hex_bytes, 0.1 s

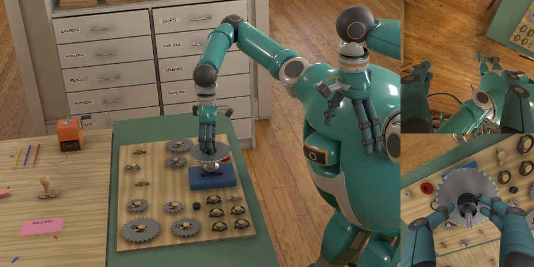R -39 947 1699, 0 100 -3, -24 -3 -97, 47, tips 0 -33 146, 12 31 147, -12 31 147. L 269 622 1127, 0 100 0, -42 0 91, 126, tips 0 75 145, 12 -74 147, -12 -74 147. Base. Camera 1092, -3 47 88, 100 7 0

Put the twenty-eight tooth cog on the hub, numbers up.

7FC8167018017FF88E4F8800796800800876800800876800800800800800800800000800800800800800800800800800800800800
